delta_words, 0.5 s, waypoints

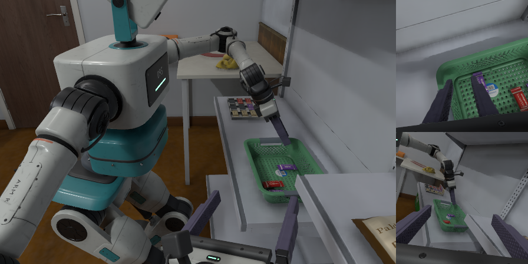R 90 338 346, 45 7 89, 87 -27 -41, 128. L 302 489 813, 51 86 -6, -12 0 -99, 38. Base. Camera 589, 0 50 87, 100 1 0

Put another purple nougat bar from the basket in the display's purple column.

R right 0 tipaway 0 L right 8 down 34 near 49 ccw 7 tipright 1 B500500500
